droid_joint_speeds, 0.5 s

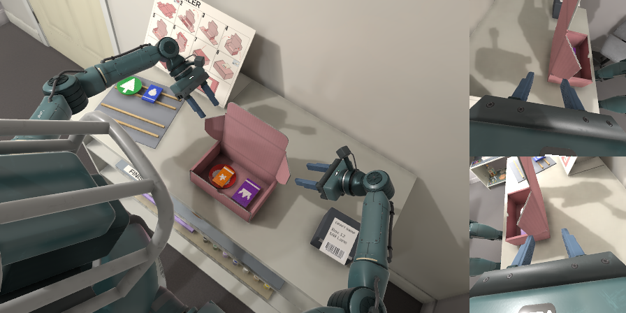R joints 73 36 -74 57 125 -74 -80, 588 -153 163, -2 77 -63, 100 2 -1, 54. L joints 68 41 -65 59 120 -78 -81, 581 205 165, 2 -77 -64, -100 -1 -2, 54. Torso joints 431. Base. Camera 65 -217 968, 46 26 -85, 62 -78 9

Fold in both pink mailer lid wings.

[-0.03, -0.06, 0.00, 0.18, -0.07, 0.11, 0.14, 0.51, -0.08, 0.06, 0.00, 0.40, -0.08, 0.24, 0.28, 0.51, 0.000, 0.000, 0.000, 0.000]
